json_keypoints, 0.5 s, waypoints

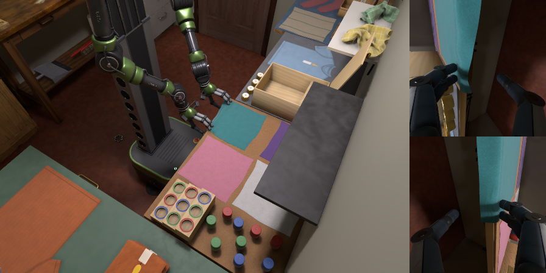R 359 -94 794, 84 0 -54, 54 0 84, 72, tips 0 -44 146, 12 45 147, -12 45 147. L 360 100 796, 83 0 -55, -55 0 -83, 71, tips 0 44 145, 12 -44 146, -12 -44 147. Base. Camera 805 -830 1909, -31 50 -81, 86 51 -1
{"right": {"points": [258.3, -94.3, 859.2, 333.9, -93.8, 755.3, 384.0, -94.0, 832.4], "thumb": [0.0, -43.7, 145.7], "index": [11.5, 45.5, 146.6], "middle": [-11.5, 45.4, 146.7]}, "left": {"points": [260.3, 99.9, 861.7, 335.4, 99.9, 757.6, 385.5, 100.3, 833.5], "thumb": [0.0, 43.8, 145.3], "index": [11.5, -44.0, 146.3], "middle": [-11.5, -44.4, 146.9]}, "base": [0.0, 0.0, 0.000]}

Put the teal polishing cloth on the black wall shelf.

{"right": {"points": [266.4, -93.9, 859.1, 345.6, -93.7, 761.6, 386.8, -93.8, 823.2], "thumb": [0.0, -44.2, 145.9], "index": [11.5, 35.3, 146.6], "middle": [-11.5, 35.3, 146.6]}, "left": {"points": [261.0, 100.4, 860.5, 339.6, 100.4, 762.2, 381.7, 100.6, 825.0], "thumb": [0.0, 44.1, 145.3], "index": [11.5, -38.3, 146.2], "middle": [-11.5, -37.5, 146.7]}, "base": [-0.1, 0.0, 0.000]}
